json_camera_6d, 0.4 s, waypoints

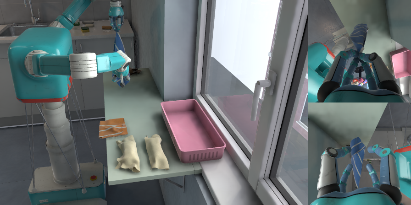R -179 -146 1490, -13 22 97, -78 -62 4, 55, tips 0 -34 123, 34 0 124, 0 34 123, -34 0 123. L -211 -420 1612, 0 88 47, 87 -23 44, 0, tips 0 3 121, 10 0 122, 0 -5 124, -6 0 124. Base. Camera 768, -1 -88 -47
{"right": {"position": [-0.179, -0.146, 1.490], "rotation": [-0.610, 0.750, -0.254, -0.782, -0.623, 0.039], "gripper": 0.055, "thumb": [0.000, -0.034, 0.123], "index": [0.034, 0.000, 0.124], "middle": [0.000, 0.034, 0.123], "ring": [-0.034, 0.000, 0.123]}, "left": {"position": [-0.211, -0.420, 1.612], "rotation": [-0.500, -0.406, 0.764, 0.866, -0.232, 0.443], "gripper": 0.000, "thumb": [0.000, 0.003, 0.121], "index": [0.010, 0.000, 0.122], "middle": [0.000, -0.005, 0.124], "ring": [-0.006, 0.000, 0.124]}, "base": [0.000, 0.000, 0.000]}

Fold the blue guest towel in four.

{"right": {"position": [-0.179, -0.146, 1.490], "rotation": [-0.611, 0.750, -0.254, -0.782, -0.623, 0.039], "gripper": 0.055, "thumb": [0.000, -0.034, 0.124], "index": [0.034, 0.000, 0.124], "middle": [0.000, 0.034, 0.123], "ring": [-0.034, 0.000, 0.123]}, "left": {"position": [-0.211, -0.420, 1.612], "rotation": [-0.500, -0.406, 0.764, 0.866, -0.232, 0.443], "gripper": 0.000, "thumb": [0.000, -0.015, 0.107], "index": [-0.019, 0.000, 0.100], "middle": [0.000, 0.025, 0.097], "ring": [0.027, 0.000, 0.097]}, "base": [0.000, 0.000, 0.000]}
